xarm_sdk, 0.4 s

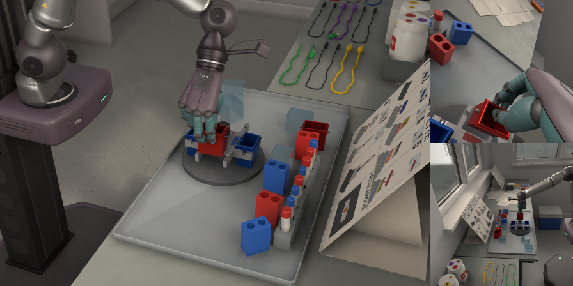R 524 -89 123, 0 6 -100, 1 -100 -6, 0, tips 15 40 124, 23 53 125, 6 54 125, -10 42 56, -22 41 51. Base. Camera 882 -968 778, -30 76 -58, 93 36 -1
arm.set_servo_cartesian([524.2, -89.0, 123.2, -176.5, -0.2, 0.5])
arm.set_gripper_position(0)
arm.move_thumb(14.7, 39.7, 123.9)
arm.move_index(23.4, 52.7, 125.2)
arm.move_middle(5.8, 53.7, 124.5)
arm.move_ring(-10.3, 41.9, 55.9)
arm.move_little(-21.8, 41.4, 51.0)
base.move(0.0, 0.0, 0.0)

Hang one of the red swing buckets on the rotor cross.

arm.set_servo_cartesian([524.4, -88.5, 121.6, -175.7, -0.7, -1.3])
arm.move_thumb(16.8, 53.2, 118.9)
arm.move_index(21.8, 46.2, 123.1)
arm.move_middle(5.5, 48.0, 121.7)
arm.move_ring(-10.1, 41.8, 56.4)
arm.move_little(-21.3, 41.4, 50.9)
base.move(0.0, 0.1, 0.0)
